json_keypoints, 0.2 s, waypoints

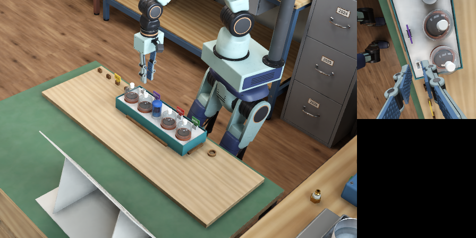R 411 -19 151, 0 1 -100, 97 23 1, 22. Base. Camera 1220 1326 1230, -46 -63 -63, -84 53 9
{"arm": {"points": [410.7, -19.7, 270.7, 390.9, -23.6, 150.6, 431.3, -13.9, 150.8]}, "base": [0.0, 0.0, 0.000]}

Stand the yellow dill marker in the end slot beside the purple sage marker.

{"arm": {"points": [424.5, -70.9, 270.5, 401.9, -76.0, 150.5, 446.3, -65.4, 150.4]}, "base": [-0.1, 0.0, 0.000]}
